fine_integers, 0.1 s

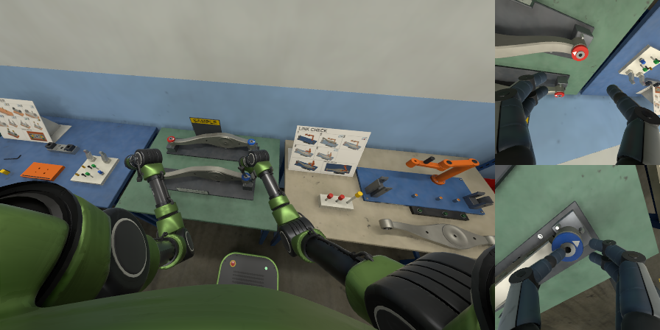R 560 66 134, -3 -5 -100, -50 -86 6, 35, tips 0 -27 145, 12 25 147, -12 25 147. L 486 573 261, 39 32 -86, -30 93 21, 89, tips 0 54 145, 12 -53 147, -12 -52 146. Base. Camera 102 12 956, 54 7 -84, 13 -99 0
56044,6638,13441,29783,-8072,-194,3484,0,-2696,14523,1152,2529,14688,-1151,2467,14664,48623,57319,26134,-3488,26451,3888,8940,0,5395,14548,1152,-5270,14656,-1151,-5240,14629,0,0,0

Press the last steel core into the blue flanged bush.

55904,6387,14208,29706,-8120,-188,3287,0,-2463,14542,1152,2517,14693,-1152,2421,14620,48693,57300,26136,-3487,26457,3893,8954,0,5375,14538,1151,-5309,14653,-1152,-5279,14626,10,-8,-3
